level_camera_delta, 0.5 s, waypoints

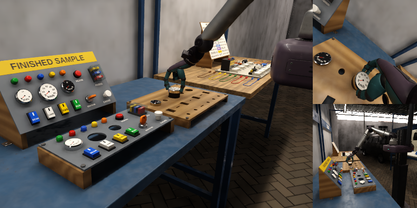R 93 294 1065, -1 100 0, -81 -1 58, 53, tips 15 10 125, 24 78 126, 6 78 126, -10 40 58, -21 40 53. Base. Camera 335, 1 33 94, 100 -4 0

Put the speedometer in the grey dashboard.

R460441424500500500485t501527495i498485498m500485497r500502498l500502498 B500500500
